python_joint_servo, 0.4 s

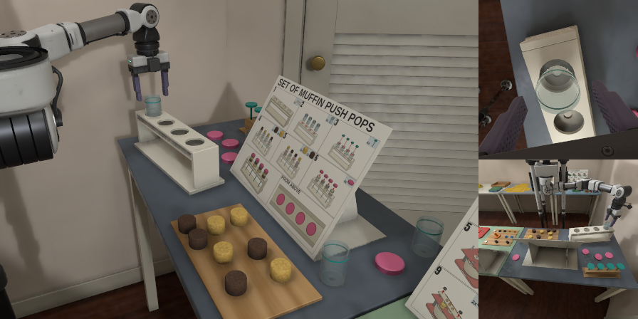R joints -90 95 85 70 86 96 104, 597 514 182, 1 0 -100, 99 11 1, 75. Torso joints 606. Base. Camera 268 -636 550, 43 78 -45, 88 -48 0
arm.servo_j([-1.579, 1.663, 1.482, 1.220, 1.510, 1.680, 1.809])
arm.gripper.move(0.075)
torso.move(0.606)
base.move(0.000, 0.000, 0.000)

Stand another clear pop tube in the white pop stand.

arm.servo_j([-1.614, 1.692, 1.446, 1.448, 1.463, 1.702, 1.642])
